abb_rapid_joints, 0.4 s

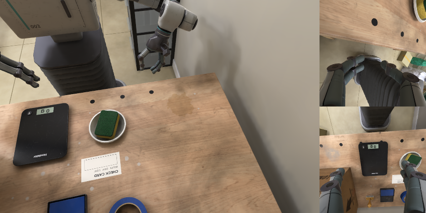R joints 103 29 -62 113 104 -115 -1, 493 -65 861, -1 0 -100, 1 100 0, 126, tips 0 -75 146, 12 74 147, -12 74 147. L joints -31 42 52 134 -91 95 -72, 328 356 665, 24 -43 -87, 9 -88 46, 37, tips 0 27 145, 12 -27 147, -12 -28 146. Torso joints 196. Camera 913 272 1293, -52 12 -85, 21 98 2
T_ROB_R: MoveAbsJ [102.6,28.7,-62.4,113.2,103.8,-115.2,-1.5], vmax, fine, tool0;
T_ROB_R: g_MoveTo 126.1;
T_ROB_R: Set_thumb [0.0,-74.9,145.6];
T_ROB_R: Set_index [11.5,73.6,146.7];
T_ROB_R: Set_middle [-11.5,73.6,146.7];
T_ROB_L: MoveAbsJ [-30.7,42.3,51.8,134.2,-91.3,94.7,-72.4], vmax, fine, tool0;
T_ROB_L: g_MoveTo 37.2;
T_ROB_L: Set_thumb [0.0,27.0,145.3];
T_ROB_L: Set_index [11.5,-27.0,146.6];
T_ROB_L: Set_middle [-11.5,-27.7,146.4];
Set_torso [195.7];

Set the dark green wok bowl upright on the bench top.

T_ROB_R: MoveAbsJ [102.5,28.6,-62.5,113.0,103.7,-115.1,-1.6], vmax, fine, tool0;
T_ROB_L: MoveAbsJ [-37.4,22.0,48.2,126.7,-94.4,84.5,-91.6], vmax, fine, tool0;
T_ROB_L: g_MoveTo 36.0;
T_ROB_L: Set_thumb [0.0,27.0,145.5];
T_ROB_L: Set_index [11.5,-25.8,146.6];
T_ROB_L: Set_middle [-11.5,-26.4,146.4];
